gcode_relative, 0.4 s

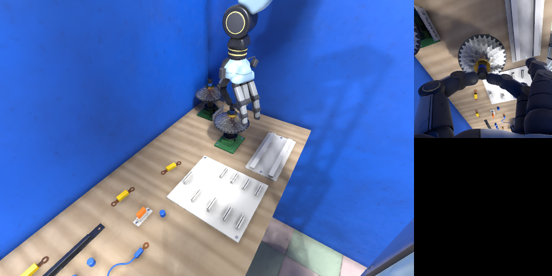R 695 -136 180, -1 3 -100, -100 -8 1, 14, tips 0 -21 158, 30 94 177, 0 17 160, -30 95 177. Camera 184 282 597, 64 -39 -66, -53 -85 -1

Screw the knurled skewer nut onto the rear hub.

G91 G1 X0.1 Y-0.1 Z1.2 A0.0 B0.0 C-6.5 S0.0
M100 (thumb) 0.0 1.7 -0.4
M100 (index) 0.0 2.1 -1.1
M100 (middle) 0.0 -2.8 -1.5
M100 (ring) 0.0 1.7 -0.2
